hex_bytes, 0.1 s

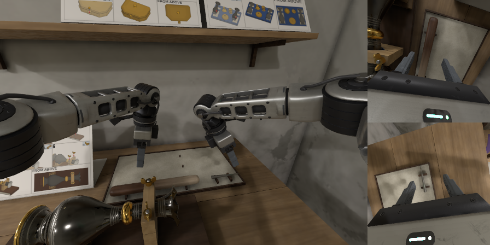R 161 311 436, 46 88 10, 20 1 -98, 70. L -144 298 415, -18 98 -3, -19 -1 98, 70. Base. Camera 464, 0 39 92, 100 0 0

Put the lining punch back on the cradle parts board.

86186A7478008008005B184E8007948008008005E1800800800
